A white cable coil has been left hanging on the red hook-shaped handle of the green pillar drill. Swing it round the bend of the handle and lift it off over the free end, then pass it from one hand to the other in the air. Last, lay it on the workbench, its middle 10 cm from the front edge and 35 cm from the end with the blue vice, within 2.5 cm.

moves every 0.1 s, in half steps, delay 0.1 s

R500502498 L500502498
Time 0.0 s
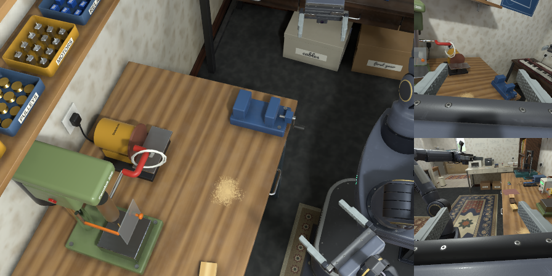C559 R562756482481507402402500519110e649744523 L543749342439507579578484561110e640736343

L498504500500498500500
L494506497498494500500
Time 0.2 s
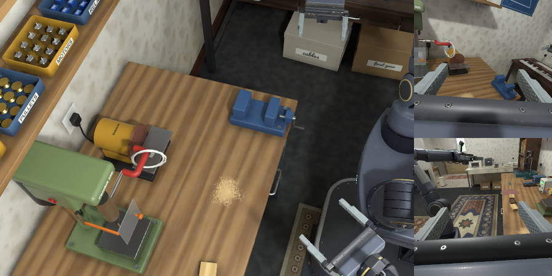C559 R562756483481507402402500519110e649745523 L543749343439507579577485562110e640736343

L490510500494488499500
L484514507492482499495
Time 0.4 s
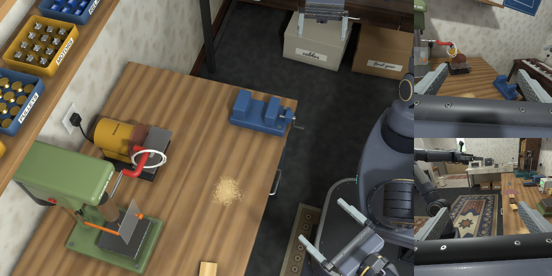C559 R562756482481507402402500519110e649745523 L542750343437508577576485564110e641736344

L477520514490474498500
L472524519487468496492
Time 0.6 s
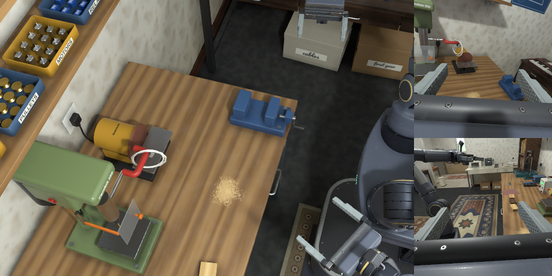C559 R562756482481507402402500519110e649745523 L540752344429512570569487572109e645736347

L469524523487466496500
L467524527487466496497
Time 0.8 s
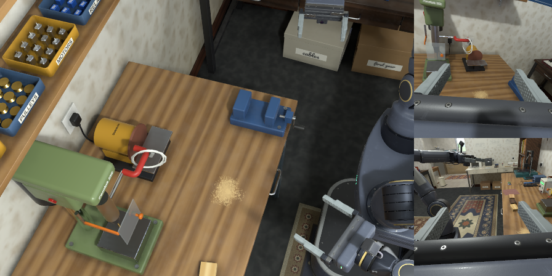C559 R562756482481507402402500519110e649745523 L536754347422516560559490580102e649737351

L463526528487466494500
R501500496 L458528531487464494495
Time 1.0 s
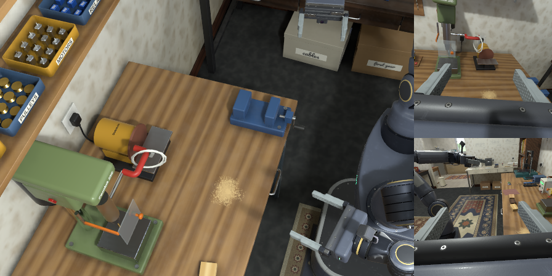C559 R562756482481507402402500519110e649745523 L533756349417520552551492585099e650737354

L453528536489464494500
L446530541489466494493
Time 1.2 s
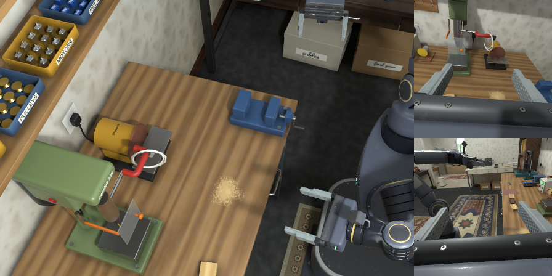C559 R562756482481507402402500519110e649744523 L527759354410525537537496593094e652736360

L439532548491468494500
L433532555492470497494
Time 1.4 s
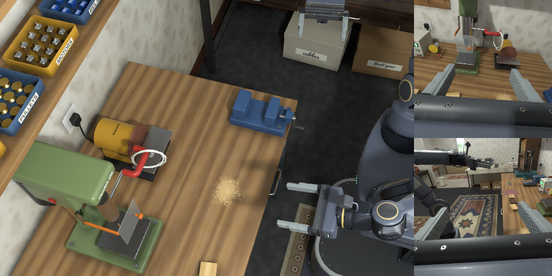C559 R562756482481507402402500519110e649744523 L521762359407528525525499597087e650735363

L428530560494474497500
L424530564496480499493
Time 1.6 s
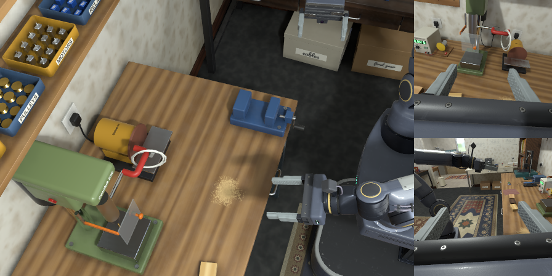C559 R562756482481507402402500519110e649744523 L514765366406530515516501599081e645732364

R500502498 L419528567498486502500
L419526567500492502493
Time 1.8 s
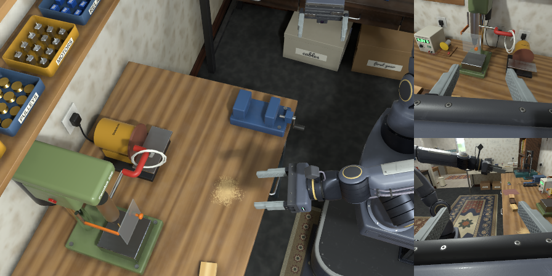C559 R562756482481507402402500519110e649744523 L505768373405530509510503599074e635729362

L419522567502496500500
L418522571502498500494
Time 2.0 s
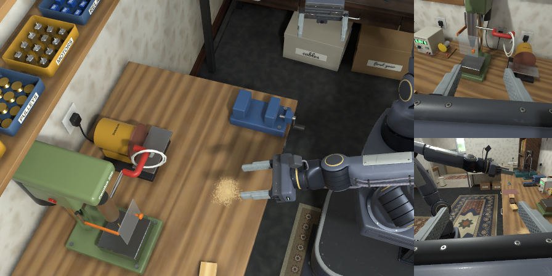C559 R562756482481507402402500519110e649744523 L496770380405530507508503600067e624727361

L423522566502498498500
L434518553505500497500
